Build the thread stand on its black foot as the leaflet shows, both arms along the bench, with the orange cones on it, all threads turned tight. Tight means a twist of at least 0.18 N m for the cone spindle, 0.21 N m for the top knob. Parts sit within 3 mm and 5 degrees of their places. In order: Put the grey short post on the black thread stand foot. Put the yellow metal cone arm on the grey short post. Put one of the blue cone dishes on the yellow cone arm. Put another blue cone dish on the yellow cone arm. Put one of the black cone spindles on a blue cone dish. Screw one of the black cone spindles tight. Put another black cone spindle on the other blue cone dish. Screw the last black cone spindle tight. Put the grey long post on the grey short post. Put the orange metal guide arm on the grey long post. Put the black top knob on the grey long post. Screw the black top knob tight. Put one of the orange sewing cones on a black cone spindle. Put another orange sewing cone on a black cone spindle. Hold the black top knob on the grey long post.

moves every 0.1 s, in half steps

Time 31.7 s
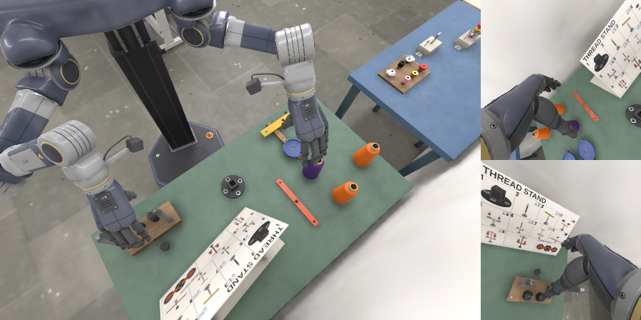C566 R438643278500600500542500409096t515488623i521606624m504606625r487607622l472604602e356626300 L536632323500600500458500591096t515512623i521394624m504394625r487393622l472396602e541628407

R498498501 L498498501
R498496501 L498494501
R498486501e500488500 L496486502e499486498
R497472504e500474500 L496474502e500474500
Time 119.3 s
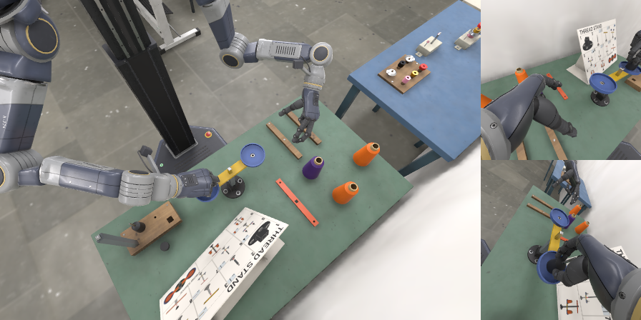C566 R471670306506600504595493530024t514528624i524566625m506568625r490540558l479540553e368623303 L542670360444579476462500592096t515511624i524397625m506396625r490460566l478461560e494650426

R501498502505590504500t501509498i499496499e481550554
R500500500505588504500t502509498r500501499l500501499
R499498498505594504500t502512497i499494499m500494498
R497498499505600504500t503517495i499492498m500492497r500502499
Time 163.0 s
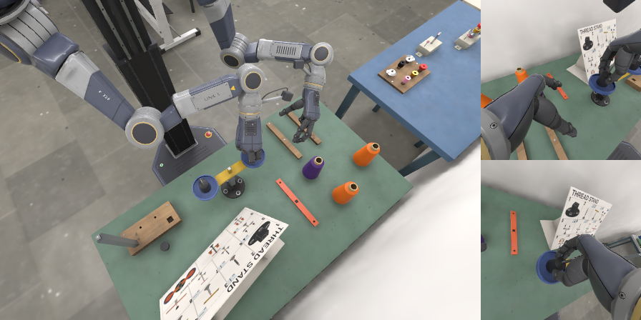C566 R511668335500600501491501400025t515527624i524567625m507568625r490541557l478542551e440629336 L542671360444579477462500592096t515511624i524397625m506396625r490460566l478461560e495650426

R496498502498600501500t500499500i500501500m500501500r500499501l500499501
R495498503498560501500t500498500i500502500m500502500
R494500501500520500500t500497500i500504500m500503500
Rt500497500i500504500m500504500
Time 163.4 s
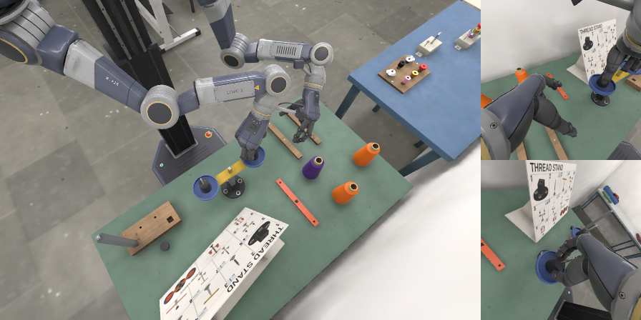C566 R511668335500600501445501416030t514524624i524569626m507570625r490540558l478541552e449621344 L542671360443579476462500592096t515511624i524397625m506396625r490460566l478461560e494650426

R496498497500500500500t501495500i500505500m500504500r500500502l501499502
Rr500501505l501498503
Rr500500505l501499505
Rr500499503
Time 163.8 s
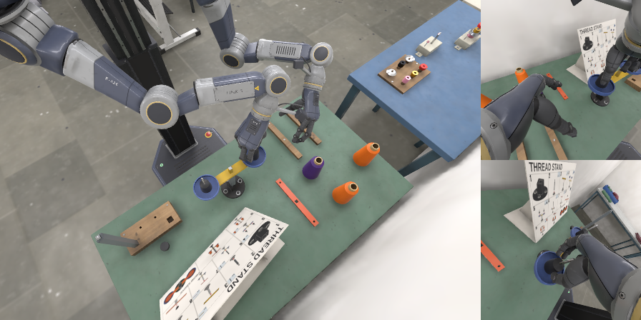C566 R510668335499600501445501416039t515520624i524574626m507574626r490541562l479539556e449621344 L542671360444579476462500592096t515511624i524397625m506396625r490460566l478461560e494650426

Rr500499503l500500503
R498500501
R501500502497500499500l500500502
R503500501497474499500r500501501e490506485
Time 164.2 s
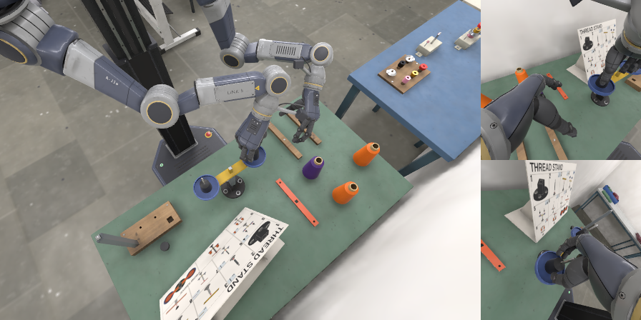C566 R511668335500600500445500416039t515520624i524574626m507574626r490540565l479539559e450621345 L542671360444579476462500592096t515511624i524397625m506396625r490460566l478461560e494650426

R501500497499430498500r500501501
R496500497500402500500
R494498501500394500500
R496498500500392500500e423538435
